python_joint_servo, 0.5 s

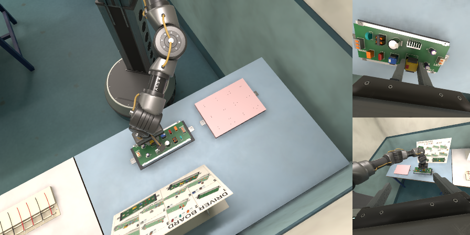R joints 154 18 -122 144 -5 -16 -26, 333 47 613, 28 78 -56, 92 -39 -9, 110. L joints 56 33 -68 48 -72 -21 -41, 567 394 69, 0 0 -100, 68 -73 0, 31. Torso joints 921. Camera 787 626 1037, -33 -16 -93, -26 96 -7
right.servo_j([2.694, 0.306, -2.127, 2.510, -0.092, -0.288, -0.460])
right.gripper.move(0.110)
left.servo_j([0.977, 0.578, -1.189, 0.838, -1.252, -0.373, -0.715])
left.gripper.move(0.031)
torso.move(0.921)

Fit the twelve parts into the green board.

left.servo_j([0.974, 0.572, -1.191, 0.821, -1.242, -0.370, -0.718])
left.gripper.move(0.021)
